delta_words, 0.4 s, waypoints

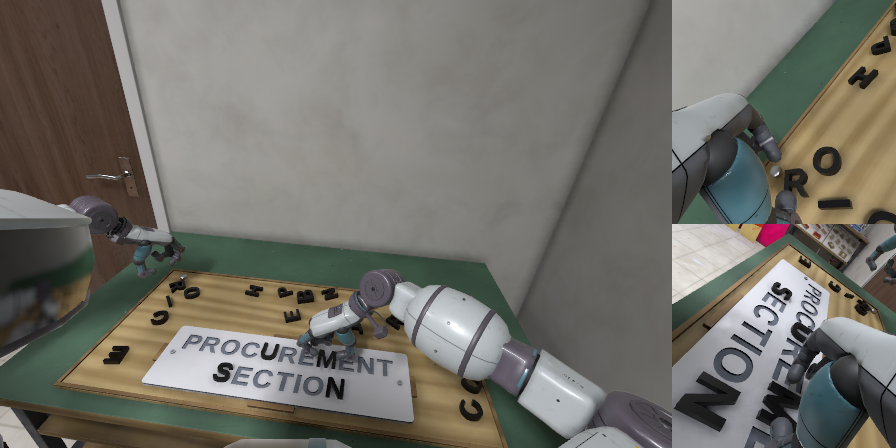R 8 655 538, 0 100 0, -99 0 12, 28, tips 24 25 134, 25 91 135, 9 55 84. L -504 573 766, 0 100 0, -54 0 -84, 23, tips 24 -28 134, 25 -88 135, 9 -54 93. Base. Camera 689, 2 46 89, 100 -5 0

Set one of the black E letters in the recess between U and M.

R up 1 tipaway 0 open 1t500500500i500500500m500499508 L right 0 tipaway 0t500501500i500500500m500500500 B500500500
